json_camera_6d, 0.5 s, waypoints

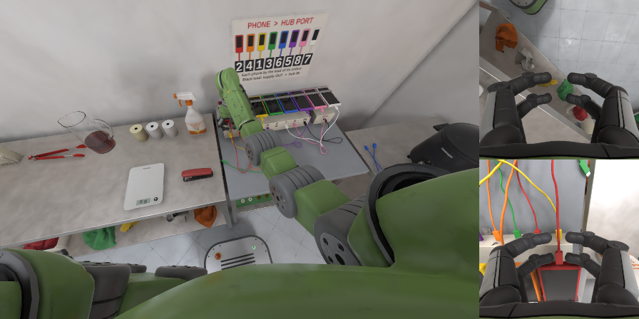R -47 -165 819, -1 53 85, -98 17 -11, 18, tips 18 -17 130, 18 16 130, -18 16 130, -18 -17 130. L -572 369 514, 0 53 85, -55 71 -44, 21, tips 18 18 131, 18 -18 130, -18 -19 130, -18 19 131. Base. Camera 735, 0 -53 -85
{"right": {"position": [-0.047, -0.165, 0.819], "rotation": [0.205, 0.833, -0.514, -0.979, 0.171, -0.112], "gripper": 0.018, "thumb": [0.018, -0.017, 0.130], "index": [0.018, 0.016, 0.130], "middle": [-0.018, 0.016, 0.130], "ring": [-0.018, -0.017, 0.130]}, "left": {"position": [-0.572, 0.369, 0.514], "rotation": [0.838, 0.465, -0.285, -0.545, 0.712, -0.443], "gripper": 0.021, "thumb": [0.018, 0.018, 0.131], "index": [0.018, -0.018, 0.130], "middle": [-0.018, -0.019, 0.130], "ring": [-0.018, 0.019, 0.131]}, "base": [0.000, 0.000, 0.000]}

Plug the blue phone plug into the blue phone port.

{"right": {"position": [-0.047, -0.166, 0.818], "rotation": [0.205, 0.833, -0.514, -0.979, 0.172, -0.112], "gripper": 0.019, "thumb": [0.018, -0.018, 0.131], "index": [0.018, 0.018, 0.131], "middle": [-0.018, 0.017, 0.130], "ring": [-0.018, -0.018, 0.130]}, "left": {"position": [-0.572, 0.369, 0.514], "rotation": [0.838, 0.465, -0.285, -0.546, 0.712, -0.442], "gripper": 0.020, "thumb": [0.018, 0.018, 0.130], "index": [0.018, -0.018, 0.130], "middle": [-0.018, -0.019, 0.130], "ring": [-0.018, 0.019, 0.131]}, "base": [0.000, 0.000, 0.000]}
